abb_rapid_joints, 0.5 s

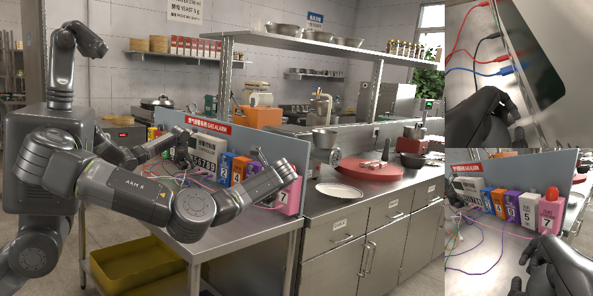R joints 73 16 -53 57 100 -72 -3, 576 14 133, -48 47 -74, 71 71 -1, 10, tips 18 29 106, 17 65 108, 7 43 74, -10 40 66, -21 40 59. L joints 36 46 13 67 16 -90 99, 496 672 36, 54 -14 -83, 40 -83 39, 4, tips 16 -33 106, 18 -59 109, 7 -45 62, -10 -43 56, -22 -42 51. Torso joints 248. Base. Camera 219 -989 526, 24 95 -21, 97 -24 6
T_ROB_R: MoveAbsJ [73.1,15.8,-53.3,56.6,100.0,-71.7,-2.8], vmax, fine, tool0;
T_ROB_R: g_MoveTo 9.9;
T_ROB_R: Set_thumb [17.6,29.1,106.5];
T_ROB_R: Set_index [17.5,64.9,107.9];
T_ROB_R: Set_middle [6.7,43.2,73.8];
T_ROB_R: Set_ring [-10.2,40.2,65.7];
T_ROB_R: Set_little [-21.2,39.5,59.3];
T_ROB_L: MoveAbsJ [36.2,45.7,12.9,66.6,15.7,-89.7,98.5], vmax, fine, tool0;
T_ROB_L: g_MoveTo 3.8;
T_ROB_L: Set_thumb [16.0,-33.0,106.3];
T_ROB_L: Set_index [18.2,-58.9,109.1];
T_ROB_L: Set_middle [6.7,-44.7,62.5];
T_ROB_L: Set_ring [-10.3,-43.1,56.1];
T_ROB_L: Set_little [-22.0,-41.8,51.2];
Set_torso [248.3];
Set_base [0.0,0.0,0.0];

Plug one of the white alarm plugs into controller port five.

T_ROB_R: MoveAbsJ [73.1,15.9,-53.3,56.7,100.1,-71.7,-2.7], vmax, fine, tool0;
T_ROB_R: g_MoveTo 10.1;
T_ROB_R: Set_thumb [16.8,29.2,106.5];
T_ROB_R: Set_index [17.3,65.0,107.9];
T_ROB_R: Set_middle [6.7,43.2,74.0];
T_ROB_R: Set_ring [-10.3,40.1,65.7];
T_ROB_R: Set_little [-20.9,39.6,59.4];
T_ROB_L: MoveAbsJ [33.1,44.5,14.9,69.2,14.8,-85.6,101.2], vmax, fine, tool0;
T_ROB_L: g_MoveTo 10.0;
T_ROB_L: Set_thumb [17.1,-29.2,106.6];
T_ROB_L: Set_index [17.3,-64.9,108.1];
T_ROB_L: Set_middle [5.7,-43.3,73.0];
T_ROB_L: Set_ring [-10.2,-39.4,63.1];
T_ROB_L: Set_little [-21.3,-38.2,57.9];
Set_base [-0.1,-0.1,0.0];
